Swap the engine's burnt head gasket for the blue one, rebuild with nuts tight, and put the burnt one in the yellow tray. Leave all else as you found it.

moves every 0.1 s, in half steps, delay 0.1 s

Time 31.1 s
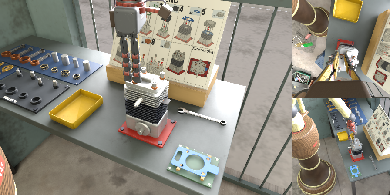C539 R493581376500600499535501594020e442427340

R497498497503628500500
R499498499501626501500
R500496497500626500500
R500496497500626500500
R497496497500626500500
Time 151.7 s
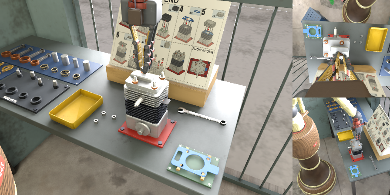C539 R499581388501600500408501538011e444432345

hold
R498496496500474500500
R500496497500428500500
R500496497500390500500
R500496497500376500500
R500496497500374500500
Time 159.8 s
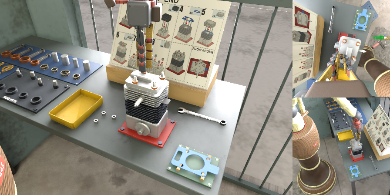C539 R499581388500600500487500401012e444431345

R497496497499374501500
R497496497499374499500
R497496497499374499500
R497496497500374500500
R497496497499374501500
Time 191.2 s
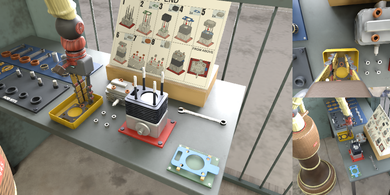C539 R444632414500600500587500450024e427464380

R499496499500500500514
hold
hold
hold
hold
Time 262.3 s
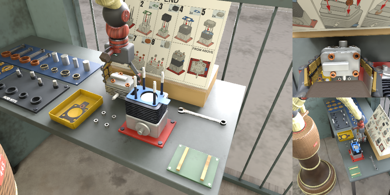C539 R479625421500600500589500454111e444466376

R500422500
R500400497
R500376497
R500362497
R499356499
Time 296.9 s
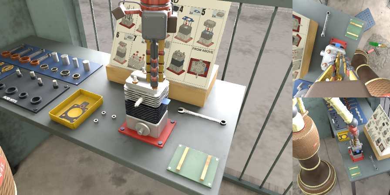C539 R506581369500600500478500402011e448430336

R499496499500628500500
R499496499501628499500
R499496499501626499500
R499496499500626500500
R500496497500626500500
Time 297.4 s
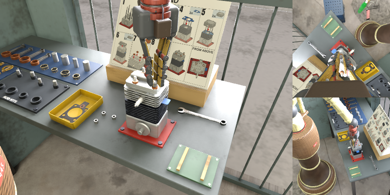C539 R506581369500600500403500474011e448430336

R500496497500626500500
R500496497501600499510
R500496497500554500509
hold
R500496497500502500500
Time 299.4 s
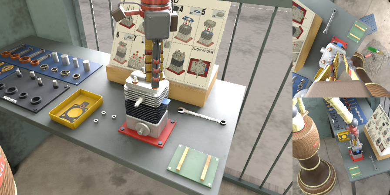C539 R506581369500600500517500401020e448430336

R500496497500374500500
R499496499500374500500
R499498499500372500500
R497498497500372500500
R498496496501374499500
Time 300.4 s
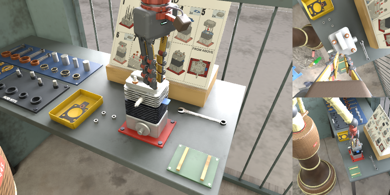C539 R506581369500600500571500571020e449430336

R497496497500374500500
R499496499500400500500
R500496497501446499500
hold
R498496496500498500500
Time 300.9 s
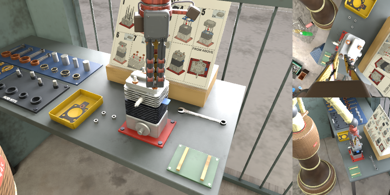C539 R507581369500600500500500600020e448430336

hold
hold
R499498499500502500488
hold
hold
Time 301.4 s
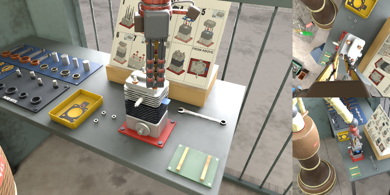C539 R506581369500600500501500600020e448430336

R498496496
hold
hold
hold
hold
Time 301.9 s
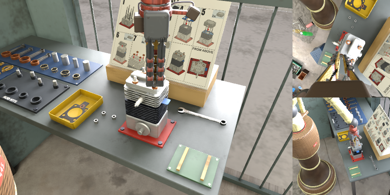C539 R506581369500600500501500600012e448430336

R498496496501508499500
R498496496501548499500
R498496496500592500500
R500496497500620500500
R498496496500626500500
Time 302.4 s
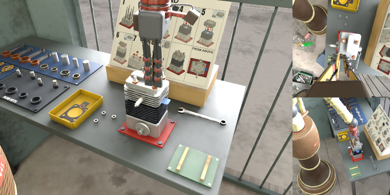C539 R506581369500600500541500591011e448430336

R497496497500626500500
R497496497500626500500
R497496497501626501500
R497496497501626501500
R497496497500626500500
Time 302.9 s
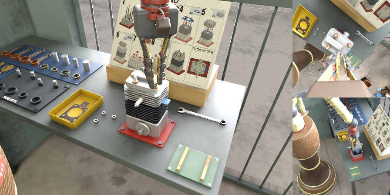C539 R506581369500600500600500506011e448430336

R497496497500626500500
R499496499501628501500
R499496499501628501500
R499496499501626501500
R499496499500626500500
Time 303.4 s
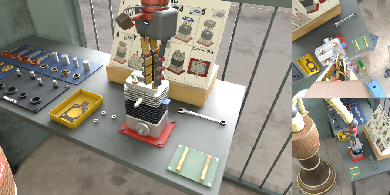C539 R506581369500600500551500414011e448430336

R499496499500626500500
R499496499500626500500
R499496499501626499500
R499496499501628499500
R499496499501628499500
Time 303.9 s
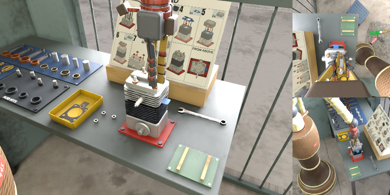C539 R506581369500600499448499415011e448430336

R499496499501626499500
R499496499501626499500
R500496497501626499500
R500496497501626499500
R500496497501618499509
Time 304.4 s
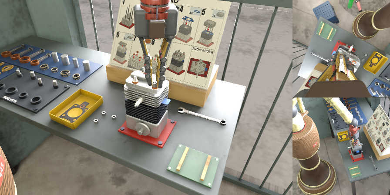C539 R506581369500600500400500507011e448430336

R500496497501578499500
R500496497500534500500
hold
hold
hold
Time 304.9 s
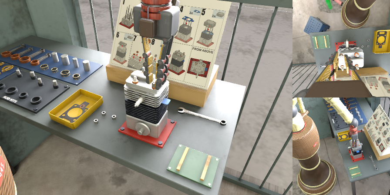C539 R507581369500600500414500551020e449430336

R497496497501492499500
R497496497501452499500
R497496497500406500500
R497496497500378500500
R500496497500374500500
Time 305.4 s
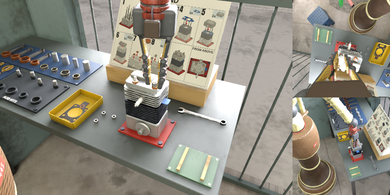C539 R506581369500600500401500511020e448430336

R500498497500374500500
R500498497500374500500
R497496497500374500500
R497496497500374500500
R497496497500374500500
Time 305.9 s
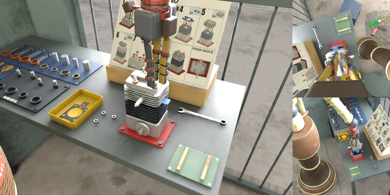C539 R506581369500600500444500417020e448430336

R500496497500374500500
R500496497500374500500
R500496497500372500500
R497498497500372500500
R497496497500374500500
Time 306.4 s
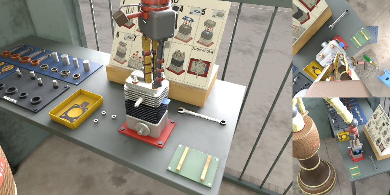C539 R507581369500600500548500412020e448430336

R497496497500374500500
R500496497500374500500
R500498497500374500500
R500498497500374500500
R497496497501374499500
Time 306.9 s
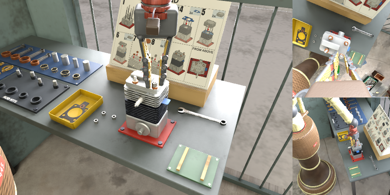C539 R506581369499600500600501502020e449430336

R497496497501374499500
R497496497500374500500
R499496499500374500500
R499496499500374500500
R500496497501382499500
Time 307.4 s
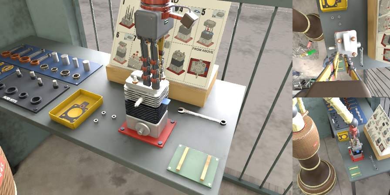C539 R506581369500600500545500589020e449430336

R498496496500422500500
R498496496500466500500
hold
hold
R499496499500502500480
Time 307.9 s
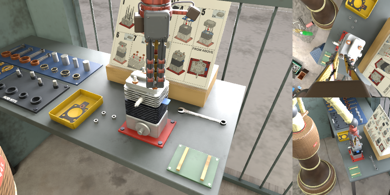C539 R506581369500600500500500600020e448430336

hold
hold
hold
hold
hold
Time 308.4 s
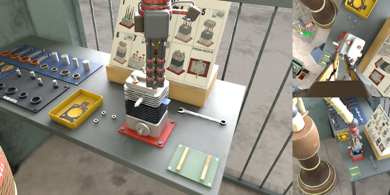C539 R506581369500600500501500600016e448430336

hold
hold
hold
hold
hold
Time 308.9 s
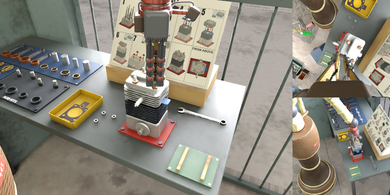C539 R506581369500600500501500600011e448430336

hold
R498496496501508499500
R498496496501548499500
R498496496500594500500
R498496496500620500500
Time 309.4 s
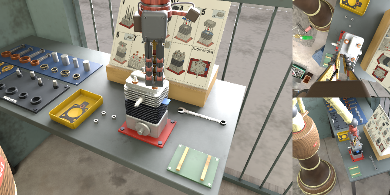C539 R506581369500600500521500598010e448430336

R498496496500626500500
R497498497500626500500
R497498497500628500500
R497498497500628500500
R497498497500628500500
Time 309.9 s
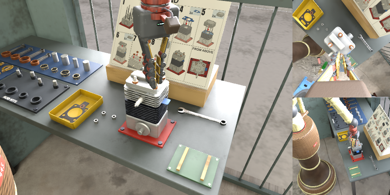C539 R506581369500600500596500527010e448430336

R497498497500626500500
R497498497500626500500
R497498497500626500500
R499498499500628500500
R499498499500628500500
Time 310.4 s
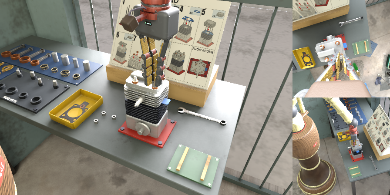C539 R506581369500600500568500427010e448430336

R499498499501628499500
R499498499500626500500
R499498499500626500500
R499498499500628500500
R499498499500628500500
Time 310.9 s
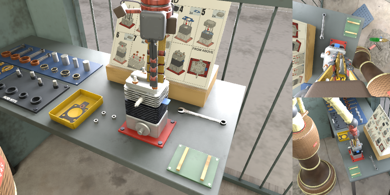C539 R506581369500600500466500406010e449430336

R499498499500628500500
R499498499500622500500
R499498499500602500500
R499498499500580500500
R500496497500568500500
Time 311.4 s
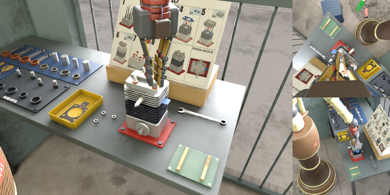C539 R506581369500600500403500477010e449430336

R500496497500566500500
R500496497500566500500
R500496497500562500500
R500496497500540500500
hold
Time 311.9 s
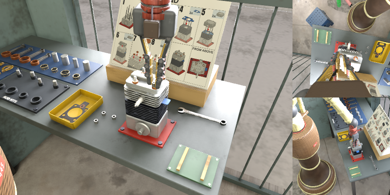C539 R506581369499600500405499530010e449430336

hold
hold
R500496497501502499514
hold
hold
R500496497499502499500
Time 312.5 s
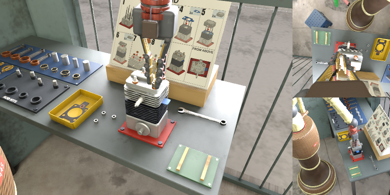C539 R506581369500600500405499533010e449430336

hold
hold
R497498497
hold
hold
hold
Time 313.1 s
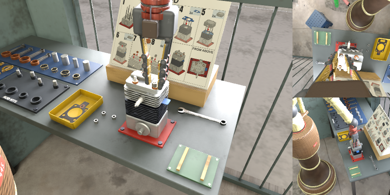C539 R506581369500600500406500533024e448430336

R497480497501486501500
R496464499501468501500
R483452504500446500500
R464454510500428500505
R432470521500412500500
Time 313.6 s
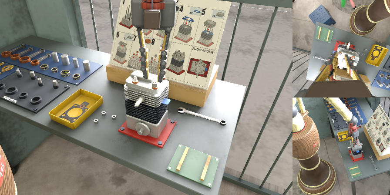C539 R504575370500600500400500508024e446427335

R404486531500402500500
R385496536500392500500
R380496539500386500500
R378498538500384503500
R381502537500384503500
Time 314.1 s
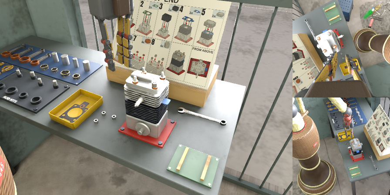C539 R479572379501600500432500427029e432420337

R397516533500384503500
R413536526501384501500
R444568516501384501500
R469594507501384501500
R489612500500386503500
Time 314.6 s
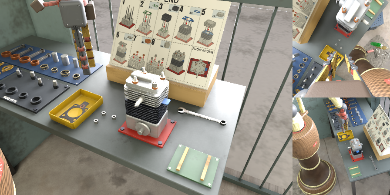C539 R458582386501600500525499403029e423421344

R496612499501392501500
R500596497501410501500
R498578496501430499500
R498566496501458499500
R496564496501482499500
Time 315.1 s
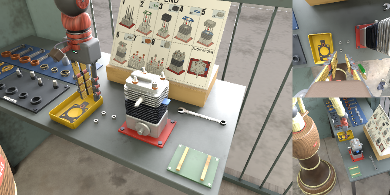C539 R457609386499600499587500452029e434441358

R500568497
R498570496
R500558497
R499536499
R497516497
